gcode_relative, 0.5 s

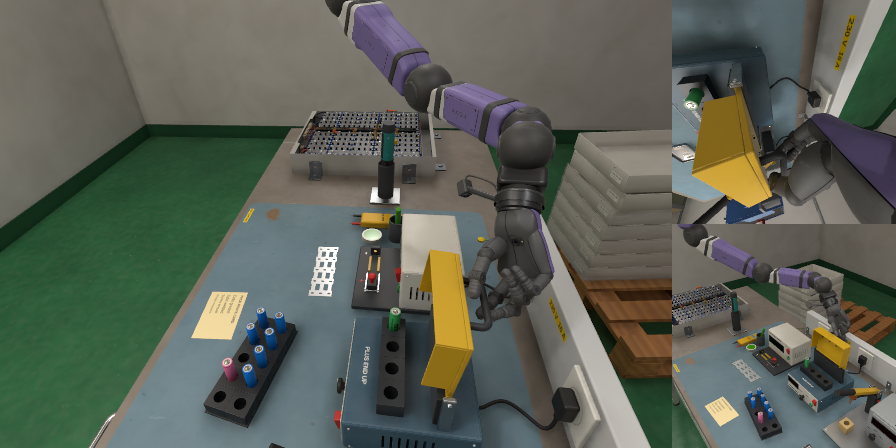R 733 269 243, 81 -55 -20, 17 54 -82, 22, tips 15 29 122, 23 65 123, 6 67 122, -9 31 78, -18 32 70. Base. Camera 1115 149 643, -79 -15 -59, -15 99 -5

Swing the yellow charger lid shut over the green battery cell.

G91 G1 X0.0 Y0.0 Z0.0 A0.0 B0.0 C0.0 S8.4
M100 (thumb) 0.2 5.5 0.4
M100 (index) 0.0 -4.6 -0.9
M100 (middle) 0.8 -8.1 0.3
